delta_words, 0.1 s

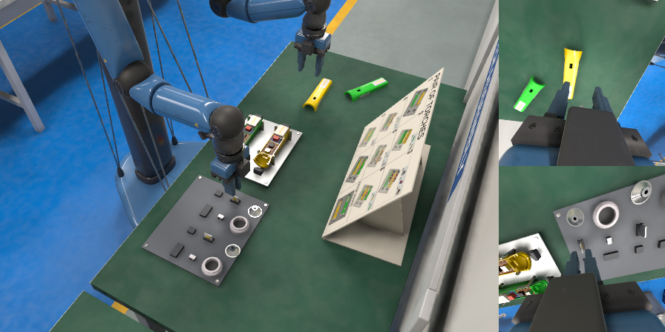R -60 880 696, 0 100 0, -56 0 -83, 14. L 168 839 1123, 0 100 0, -88 0 48, 46. Base. Camera 940, -2 75 66, 100 2 0

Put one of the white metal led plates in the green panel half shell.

R right 1 tipaway 0 L right 0 tipaway 0 B500500500
